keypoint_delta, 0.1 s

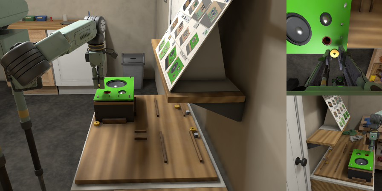R -188 402 950, 0 100 0, 3 0 -100, 23. Base. Camera 590, 0 44 90, 100 0 0

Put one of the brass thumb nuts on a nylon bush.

R493500557501500479500500525 B500500500
